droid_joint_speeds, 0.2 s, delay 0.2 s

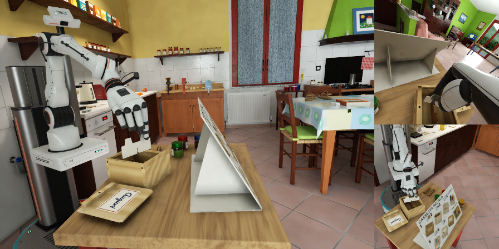R joints 6 7 108 -12 28 17, 691 -41 920, 12 16 -98, 92 -39 5, 0, tips 19 55 176, 24 73 178, 9 64 89, -14 61 79, -31 59 72. Torso joints 366. Base. Camera 1223 -592 1122, -52 82 -23, 85 52 -6

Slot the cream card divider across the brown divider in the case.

[0.07, 0.07, 0.08, 0.45, -0.18, -0.51, 1.00, 0.000, 0.000, 0.000, 0.000, 0.000, 0.000, 0.000, 0.000, 0.000, 0.000, 0.000, 0.000, 0.000, 0.000, 0.000, 0.000, 0.000, 0.000, 0.00]
